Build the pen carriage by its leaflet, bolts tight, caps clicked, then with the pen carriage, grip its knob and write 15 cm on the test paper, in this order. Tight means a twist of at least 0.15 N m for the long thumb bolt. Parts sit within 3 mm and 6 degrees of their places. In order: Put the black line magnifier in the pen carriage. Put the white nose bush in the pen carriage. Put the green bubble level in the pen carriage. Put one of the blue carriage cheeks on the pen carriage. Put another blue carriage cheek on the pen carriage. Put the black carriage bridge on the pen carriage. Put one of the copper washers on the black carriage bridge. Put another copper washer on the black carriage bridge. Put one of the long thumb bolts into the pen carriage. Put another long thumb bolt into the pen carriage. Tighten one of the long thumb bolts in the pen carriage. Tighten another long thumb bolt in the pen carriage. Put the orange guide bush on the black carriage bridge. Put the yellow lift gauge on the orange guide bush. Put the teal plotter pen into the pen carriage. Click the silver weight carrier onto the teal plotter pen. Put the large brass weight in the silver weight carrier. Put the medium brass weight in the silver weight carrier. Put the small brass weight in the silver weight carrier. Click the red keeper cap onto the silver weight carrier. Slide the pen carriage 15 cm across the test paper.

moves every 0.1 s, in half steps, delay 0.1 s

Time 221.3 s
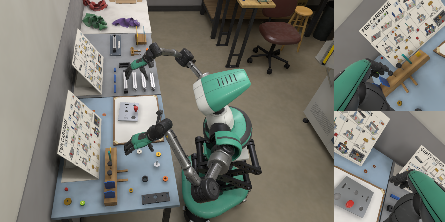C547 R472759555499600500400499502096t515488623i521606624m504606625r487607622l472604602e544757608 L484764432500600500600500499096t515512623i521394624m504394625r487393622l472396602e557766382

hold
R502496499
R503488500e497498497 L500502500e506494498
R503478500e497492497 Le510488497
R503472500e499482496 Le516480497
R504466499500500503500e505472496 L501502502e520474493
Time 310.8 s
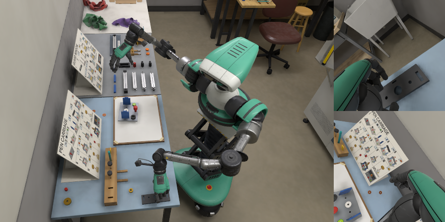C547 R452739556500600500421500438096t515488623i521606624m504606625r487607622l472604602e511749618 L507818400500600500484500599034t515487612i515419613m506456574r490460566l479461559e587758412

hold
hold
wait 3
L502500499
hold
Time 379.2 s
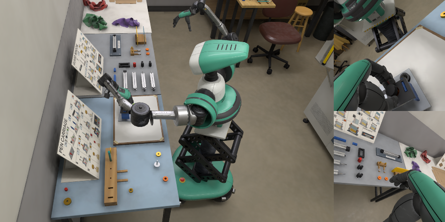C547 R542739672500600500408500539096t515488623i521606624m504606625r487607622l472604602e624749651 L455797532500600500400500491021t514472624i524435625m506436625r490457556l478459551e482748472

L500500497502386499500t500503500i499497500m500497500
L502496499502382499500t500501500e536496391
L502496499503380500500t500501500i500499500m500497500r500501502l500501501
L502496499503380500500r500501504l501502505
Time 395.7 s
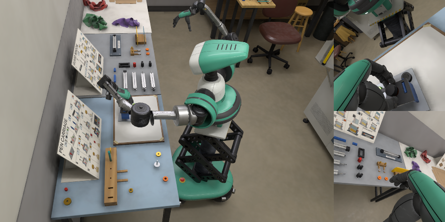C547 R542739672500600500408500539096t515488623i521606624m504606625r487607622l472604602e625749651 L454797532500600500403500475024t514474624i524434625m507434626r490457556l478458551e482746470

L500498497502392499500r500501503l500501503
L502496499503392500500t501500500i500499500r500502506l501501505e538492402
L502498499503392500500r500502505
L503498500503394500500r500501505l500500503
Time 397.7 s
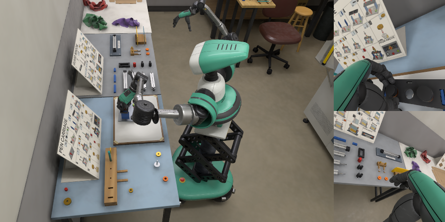C547 R542739672500600500408500539096t515488623i521606624m504606625r487607622l472604602e625749651 L454797532499600501579500561025t515473624i524433625m506433625r490460566l479461560e486734462

L502500499497476500500t500501500i500504500m500504500
L502500499500500500500t500497499i499500500m500501500l500500499
L502498499500520500500t501491498i499502499m500503498r500500498l500499498
L500498500500550500500t501486496i499504498m499505497r500500497l501500497e512492461
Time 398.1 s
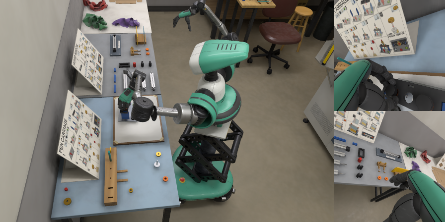C547 R542739672500600500408500539096t515488623i521606624m504606625r487607622l472604602e625749651 L455797532500600500573500568020t515471624i523436625m507436625r490460566l478461559e485734467

L500498500500584500500i499505499r500500497l501499497
L502498499500606500500i499506499m500506498r500500497
L502498499500614500500t500487496i499507498r500500497l501500498e537516395
L502498499501616502500r500500497l500500498
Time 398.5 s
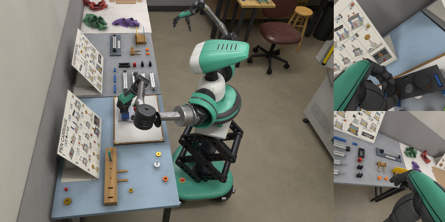C547 R542739672500600500408500539096t515488623i521606624m504606625r487607622l472604602e625749651 L455798532501600499599500510018t516469624i523436625m506437625r490460562l479460556e490735451

L502498499503618500500r500500497l500500498
L502496499503614500500r500500497l500500498e546532424
L502496499503606500500
L500496500503598500500m500507497r500499498l500499498
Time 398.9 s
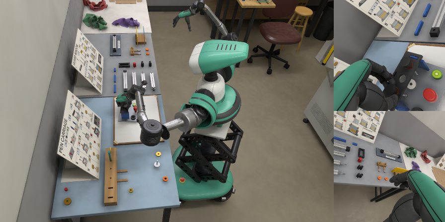C547 R542739672500600500408500539096t515488623i521606624m504606625r487607622l472604602e624749651 L454798532500600499578499437018t515469624i523436625m506437625r490460559l479460553e498740436

L500496500503594500500
L500496500503594500500
L498496501501596502500r499499499l500499499
L498498501501600502500
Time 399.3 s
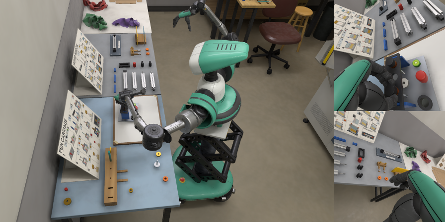C547 R542739672500600500408500539096t515488623i521606624m504606625r487607622l472604602e625749651 L455798532500600499531499405018t515469624i523437625m506437625r490459557l479459552e499743434

L500498500500606500500
L500498500500612500500t499487497m499506498r500498499
L500498500500616500500
L500498500500618500500e452504598
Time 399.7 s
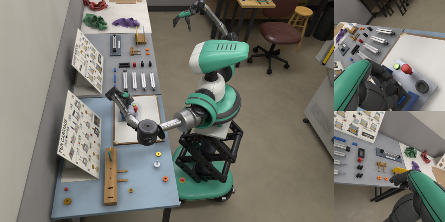C547 R542739672500600500408500539096t515488623i521606624m504606625r487607622l472604602e625749651 L455798532500600500458500409018t515470624i523437625m506437625r490458556l478458551e492746443

L500500500499618498500
L500500500497618500500e467496609
L501500502497608500500e478490600
L501498502498588501500
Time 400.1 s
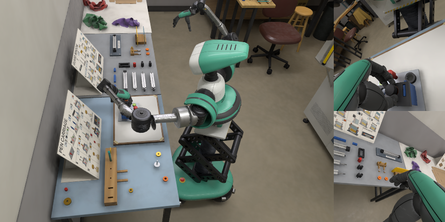C547 R542739672500600500408500539096t515488623i521606624m504606625r487607622l472604602e625749651 L454797532500600501406500467018t515469624i523437625m506437625r490457556l478458551e484747462

L502498499498560501500
L502498499
L502498499496510501500
hold
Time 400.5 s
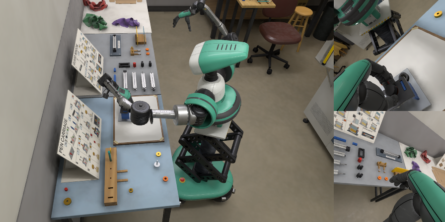C547 R542739672500600500408500539096t515488623i521606624m504606625r487607622l472604602e624749651 L454797532500600501400500501018t515470624i523437625m506437625r490457556l478458551e482746473

hold
L500498500500498500500t499489497i500505499m500505498
L502500499500496500500t499496499i500502500m500502500
L502500499500490500500t500501500i500499500m500499500
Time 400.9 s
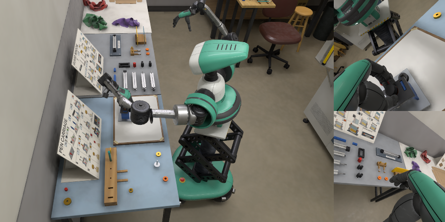C547 R542739672500600500408500539096t515488623i521606624m504606625r487607622l472604602e624749651 L454797532500600500400500501018t515470624i524437625m506437625r490457556l478458551e482746474

L502500499500480500500t500501500m500499500
L500500500500448500500t500501500i500498500m500498500e506498458
L500500500500416500500t500502500i500497500m500497500
L500500497500396500500t500503500i500496500m500496500e520496409
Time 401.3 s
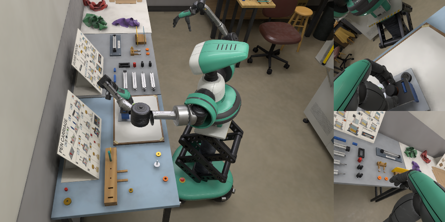C547 R542740672500600500408500539096t515488623i521606624m504606625r487607622l472604602e625749651 L455798532500600500403500477022t515472625i524435625m506435625r490457556l478458551e482746470

L500498497500392500500i500498500
L500496497501392502500t500502500r500501502l500501501
L500498500503392500500r500500504l500501504e543492406
L500496500503392500500i500499500r500501504l500501503
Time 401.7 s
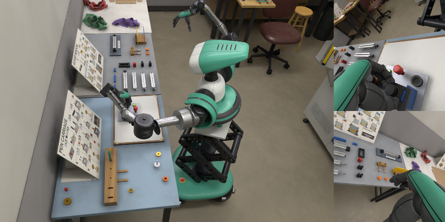C547 R542739672500600500408500539096t515488623i521606624m504606625r487607622l472604602e624749651 L454798532500600499451499413028t514475625i524432625m506432625r490458558l478459553e490746447

L502498499503394500500m501499500r500503504l501501505
L503498500503396500500r500502504l501501504
L503498500503400500500r500502504l501501504
L501496502501404502500r500500502l500500502
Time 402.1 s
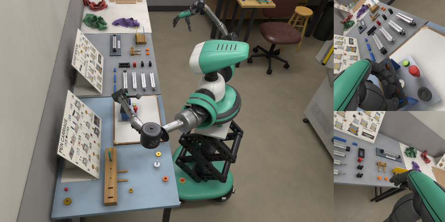C547 R542739672500600500408500539096t515488623i521606624m504606625r487607622l472604602e625749651 L455798532501600499521499402029t514475625i524431625m506431625r490460563l479461558e498744435

L501498502501408502500r500500502l500500502e512480487
L501498502501406502500l500500501
L501498502500402500500r500500502
L500500500498398501500
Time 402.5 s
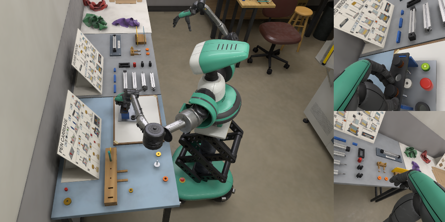C547 R542739672500600500408500539096t515488623i521606624m504606625r487607622l472604602e625749651 L455798532501600500571500429029t514475625i524431625m507431625r490460565l478461560e500741434

L498500501498396501500e465468561
L498500501497394500500
L498498501497392500500
L498498501497392500500e459476600
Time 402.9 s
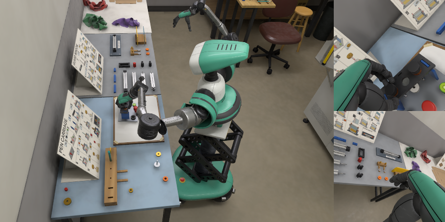C547 R542739672500600500408500539096t515488623i521606624m504606625r487607622l472604602e625749651 L455798532501600501600499503029t514475625i524431625m507431625r490460566l479461560e491735448

L499500498497392500500
L499500498496402501500t501494500i500504500m500505500e474490593
L500500500496422501500
L500498500497448500500m500505500
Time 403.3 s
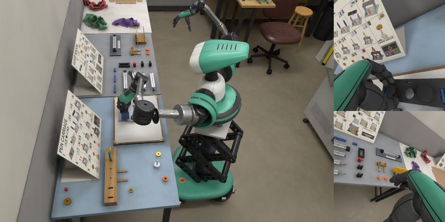C547 R542739672500600500408500539096t515488623i521606624m504606625r487607622l472604602e625749651 L454798532500600501580500560024t515473625i524433625m507433625r490460566l479461560e486733462

L500498500499474498500t500501500i500504501m500504500
L500500497499498498500t500499499i500499500m500501499
L502500499499518498500t501492498i500501499m500503498r500499499l500500499
L502500499500546500500t501486496i499504498m499505497r500500497l501500497e510494465
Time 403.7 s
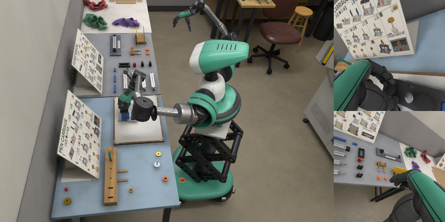C547 R542739672500600500408500539096t515488623i521606624m504606625r487607622l472604602e625749651 L454797532500600500571500570021t515472624i524436625m507436625r490460566l479461560e485734468

L500498500500580500500t501483495i499506498m499507497
L502498499500604500500r500500497l501499497e527504409
L502498499501616502500m500507498r500500497l501500498
L502496499501618502500t500486496r500500497l500500498e544524394
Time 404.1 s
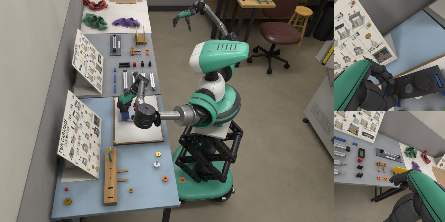C547 R542739672500600500408500539096t515488623i521606624m504606625r487607622l472604602e625749651 L455798532501600500599499512018t516469624i523436625m506437624r490460562l479460556e490734451

L502496499501618502500r500500497l500500498
L500496500503614500500r500500497l500500498
L500496500503606500500e540526442
L500496500503600500500r500499498l500499498
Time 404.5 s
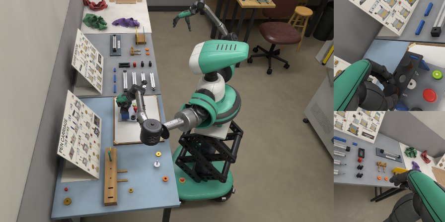C547 R542739672500600500408500539096t515488623i521606624m504606625r487607622l472604602e624749651 L455798532501600499579499438018t516469624i524436625m506436625r490460559l479460553e498740436

L500496500503596500500
L498496501503594500500
L497496500501594502500t499487496m500508497r499499499l500499499
L497498500501600502500
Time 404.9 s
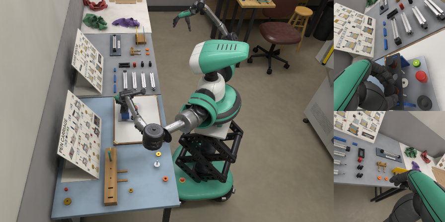C547 R542739672500600500408500539096t515488623i521606624m504606625r487607622l472604602e625749651 L455798532501600499532499405018t516469624i524436625m506437625r490459558l479459552e499743434

L498498501501606502500
L498498501500612500500t499486496r500499499
L500498500500616500500
L500500500500618500500
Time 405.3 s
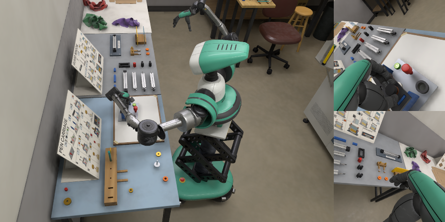C547 R542739672500600500408500539096t515488623i521606624m504606625r487607622l472604602e625749651 L454798532500600500460500408018t516469624i524436625m506437625r490458557l478459551e492746443

L501498502499618498500e457502607
L501500502497618500500
L501498502497610500500e476484604
L503498500497590500500
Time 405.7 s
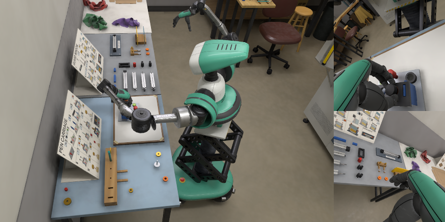C547 R542739672500600500408500539096t515488623i521606624m504606625r487607622l472604602e625749651 L454798532500600501406501465018t516469624i524436624m506437625r490458556l478459551e484747462

L502498499496562501500
L502498499496532501500
hold
hold
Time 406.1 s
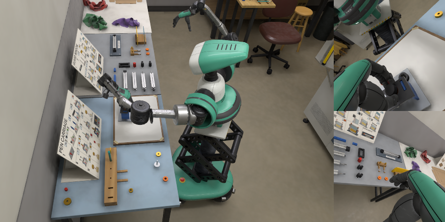C547 R542739672500600500408500539096t515488623i521606624m504606625r487607622l472604602e624749651 L454797532501600501400501501018t516469624i524437624m506437625r490458556l478459551e482746473

L502498499498502501500
Lt498486495r500499499
L502498499500500500500
Lt498488496i499504499m500506497
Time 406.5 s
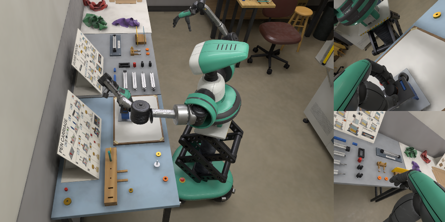C547 R542739672500600500408500539096t515488623i521606624m504606625r487607622l472604602e625749651 L454798532500600500400500502018t515469624i524437624m506437625r490457556l478459551e482746474

Lt500495499i500502500m500503499
L502498499500498500500t501500500i500499500m500499500r500501500
L503498500500492500500t501501500i500499500
L500500500500484500500t501501500i500498500m500498500
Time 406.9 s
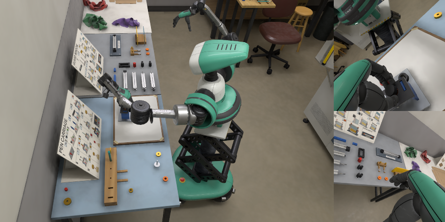C547 R542739672500600500408500539096t515488623i521606624m504606625r487607622l472604602e625749651 L455797532500600500400500499021t515471624i524436625m506436625r490458556l478459551e482746473

L500500500500450500500t500501500i500497500m500498500
L500500497500412500500t500502500i500496500m500497500e512496427
L500500497500388500500t500503500i500498500
L500498497501382502500t500503500m500498500r500500501l500500501
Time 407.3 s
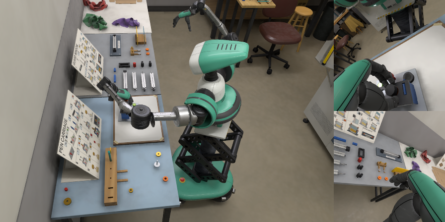C547 R542739672500600500408500539096t515488623i521606624m504606625r487607622l472604602e625749651 L454798532500600499408500460025t515473624i524432625m506433625r490458556l478459551e483746466

L502498499503380500500m500498500r500502503l500500503e540500393
L502496499503380500500i500499500r500501505l500501503
L502498499503384500500i500499501l501502505e550486413
L502498499503388500500r500500503l500501503
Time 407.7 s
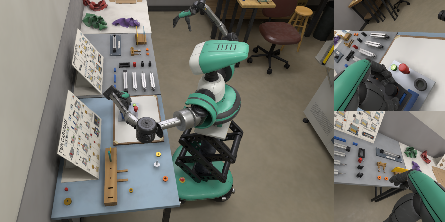C547 R542739672500600500408500539096t515488623i521606624m504606625r487607622l472604602e625749651 L454798532500600499467499406029t515475624i524432625m506431625r490460560l478459554e491745446

L503496500503394500500r500499504l500500503
L504498502503402500500l500500502
L503498503503408500500r500500502
L501500502500408500500r500500502
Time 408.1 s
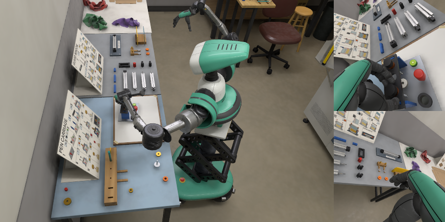C547 R542739672500600500408500539096t515488623i521606624m504606625r487607622l472604602e625749651 L455798532501600500544500410029t515475624i524431626m506431625r490459564l478460558e499742434

L500500500500406500500r500501501l501500501
L501498502498402501500r500501501
L501500502498392501500e469470550
L498500501498384501500l500501501
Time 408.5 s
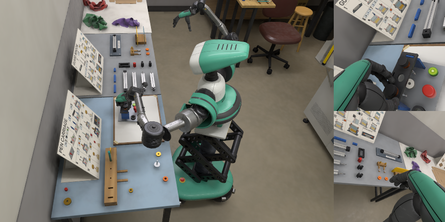C547 R542739672500600500408500539096t515488623i521606624m504606625r487607622l472604602e625749651 L455798532501600500591499459029t515475624i524431626m506431625r490460566l479460559e496739438

L497500500498380501500
L498500501497380500500e454470610
L500502500496380498500
L500500500497394500500t500495500i500506500m500504500
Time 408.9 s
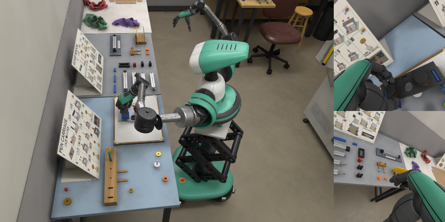C547 R542739672500600500408500539096t515488623i521606624m504606625r487607622l472604602e625749651 L454798532500600501596500529029t515475624i524431626m506431625r490460566l479461560e489735452

L502500499497420500500e481496574
L500500500497450500500t500495500i500506500m500504500
L500498500497476500500t500496500i500502500m500505500
L502500499499500498500t500496499i500503499m500501500l500500499
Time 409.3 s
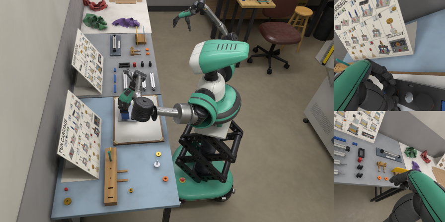C547 R542739672500600500408500539096t515488623i521606624m504606625r487607622l472604602e625749651 L454798532499600500569500572020t515471625i524437626m506436625r490460566l479461560e485733468

L502500499499520498500t501491497i499505498m500502498r500500497l501500497
L502500499500542500500t501490497i499507498m500503498
L502498499500562500500i499506498r500500497l501499497
L502498499500576500500t500490497i499508498m500504499r500500497l501500497
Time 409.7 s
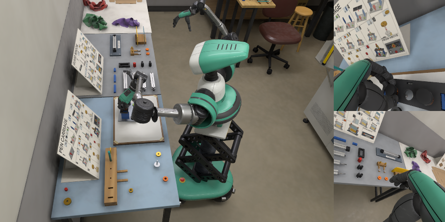C547 R542739672500600500408500539096t515488623i521606624m504606625r487607622l472604602e625749651 L455798532500600500585500552018t516470624i524437626m506436624r490460563l479461557e486734462

L502498499500580500500t500489497r500500497l500500498e524502427
L502498499501580502500t501487497i498509498m500505499r500500497l500500498
L502498499503580500500t501486496i498510497m500506498r500500497l500500498
L502496499502578499500l500499498
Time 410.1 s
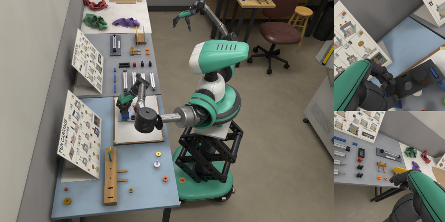C547 R542739672500600500408500539096t515488623i521606624m504606625r487607622l472604602e624749651 L454798532500600500600500500017t516469624i524437626m506437625r491460559l479461554e491736448

L502498499500570500500r500499498l500499498
L501498502501550502500
L501496502501526502500
Lr499499499l500499499
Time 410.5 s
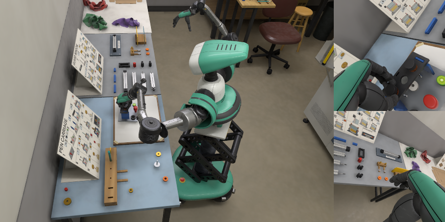C547 R542739672500600500408500539096t515488623i521606624m504606625r487607622l472604602e624749651 L454798532500600500594500466017t516469624i524437626m506437625r491460557l479460552e495739441

hold
hold
Lt500488496i499508497m500504498r500498499
L502498499
L502500499t501481494i498512496m500508497
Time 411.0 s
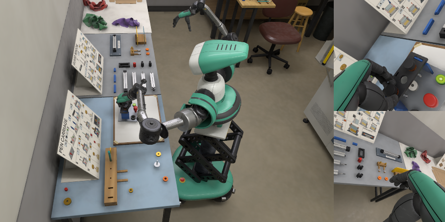C547 R542739672500600500408500539096t515488623i521606624m504606625r487607622l472604602e624749651 L454798532500600500593500464017t515470624i524438626m506437625r490458556l478459551e495739440

L500504500500504500500t502480493
L500506500500516500500t502480493i498513496m500509496
L502508499500530500500t502479493
L502510499499544498500t502476491i497513495m500510496
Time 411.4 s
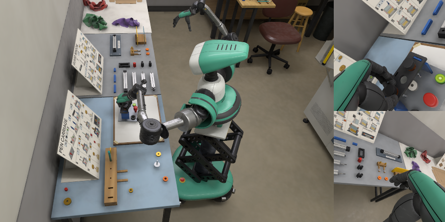C547 R542739672500600500408500539096t515488623i521606624m504606625r487607622l472604602e624749651 L454798532499600500591501458016t515469624i525438625m506437624r490457556l478459551e497741438

L502510499499552498500t503474490i497515495m499511496
L502510499500554497500t504471488i497516494m499513495
L500510500502554499500i497516494l500499500
L500510500500556500500
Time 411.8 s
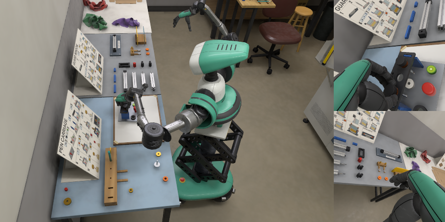C547 R542739672500600500408500539096t515488623i521606624m504606625r487607622l472604602e624749651 L454798532500600500574500433016t515469624i525439625m505438624r490457556l478459551e499742435

L500508500500556500500m500512495
L500510500499556498500
L500510500499556498500
L499510498499556498500
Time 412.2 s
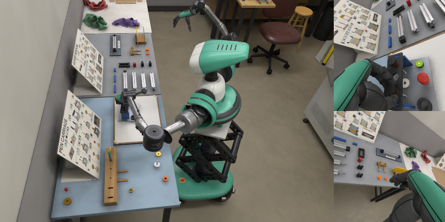C547 R542739672500600500408500539096t515488623i521606624m504606625r487607622l472604602e624749651 L455798532500600500539500408016t515469624i524439625m505438624r490457556l478458551e499745434

L499510498500556500500
L500510500500556500500
L500510500499556498500
L500510500499556498500
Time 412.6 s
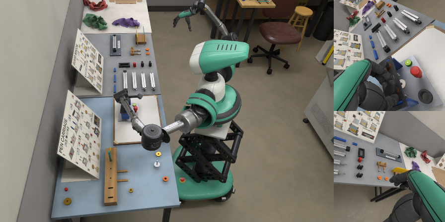C547 R542739672500600500408500539096t515488623i521606624m504606625r487607622l472604602e624749651 L455798532499600500502500400016t517469624i524439625m505439624r490457556l478458551e496747438

L500510500499556498500
L500510500499556498500
L500510500499556498500t500471488i497517494m500510496
L500510500499556498500
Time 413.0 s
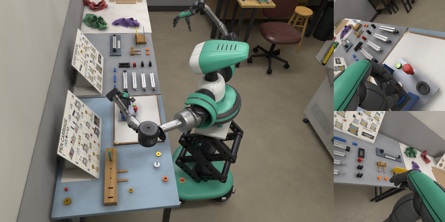C547 R542739672500600500408500539096t515488623i521606624m504606625r487607622l472604602e624749651 L454798532500600500465500406015t518469624i524438625m505439624r490457556l478458551e491748445

L502510499497556500500
L502510499497558500500
L502510499497556500500
L502510499499544498500
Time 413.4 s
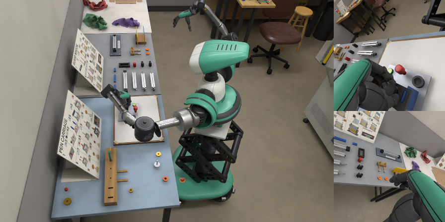C547 R542739672500600500408500539096t515488623i521606624m504606625r487607622l472604602e624749651 L454798532500600500436500423015t518469624i524438625m505439624r490457556l478458551e488749451

L502510499499530498500t498471488
L502510499499522498500
L502510499498520501500
L502510499498520501500t496471488
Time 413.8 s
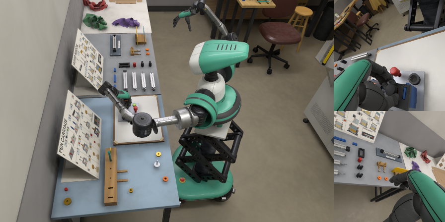C547 R542739672500600500408500539096t515488623i521606624m504606625r487607622l472604602e624749651 L454798532500600501420501440015t519469624i524438625m505439624r490457556l478458551e485750457

L502510499497520500500
L500510497499520498500
L500508497499520498500
L502508499498520501500
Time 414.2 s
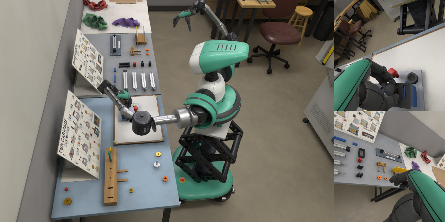C547 R542739672500600500408500539096t515488623i521606624m504606625r487607622l472604602e624749651 L454798532500600501412501452015t518469624i524438625m505439624r490457556l478458551e484750461

L502510499498520501500t495471488
L500510500498520501500
L500510500499524498500
L500508500499536498500t494471488m501509496
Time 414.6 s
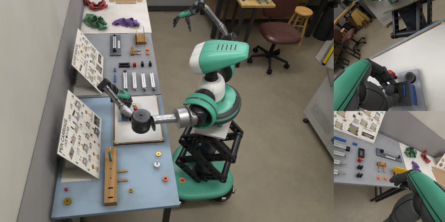C547 R542739672500600500408500539096t515488623i521606624m504606625r487607622l472604602e624749651 L454798532499600500407500463015t519469624i524438625m505439624r490457556l478458551e483750465

L502508499497544500500
L498500501500490500500
Lt492471488
hold
